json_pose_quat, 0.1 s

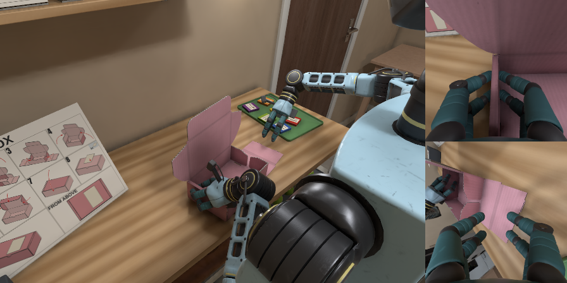R 479 -267 63, -13 71 -69, 38 -61 -69, 35, tips 18 -26 131, 19 25 131, -19 26 131, -19 -26 131. L 441 94 39, 75 21 -63, 20 -98 -8, 3, tips 18 9 129, 19 -10 130, -19 -8 128, -19 11 128. Base. Camera 6 426 659, 59 -52 -61, -66 -75 1
{"right": {"position": [0.479, -0.267, 0.063], "rotation": [0.391, -0.897, -0.205, -0.016], "gripper": 0.035, "thumb": [0.018, -0.026, 0.131], "index": [0.019, 0.025, 0.131], "middle": [-0.019, 0.026, 0.131], "ring": [-0.019, -0.026, 0.131]}, "left": {"position": [0.441, 0.094, 0.039], "rotation": [0.081, -0.899, -0.072, -0.424], "gripper": 0.003, "thumb": [0.018, 0.009, 0.129], "index": [0.019, -0.010, 0.130], "middle": [-0.019, -0.008, 0.128], "ring": [-0.019, 0.011, 0.128]}, "base": [0.000, 0.000, 0.000]}

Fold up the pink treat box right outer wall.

{"right": {"position": [0.481, -0.276, 0.050], "rotation": [0.389, -0.916, -0.093, 0.035], "gripper": 0.036, "index": [0.019, 0.026, 0.131], "ring": [-0.019, -0.027, 0.131]}, "left": {"position": [0.439, 0.095, 0.033], "rotation": [0.091, -0.892, -0.067, -0.437], "gripper": 0.000, "thumb": [0.018, -0.012, 0.117], "index": [0.019, 0.022, 0.108], "middle": [-0.019, 0.019, 0.109], "ring": [-0.019, -0.016, 0.111]}}
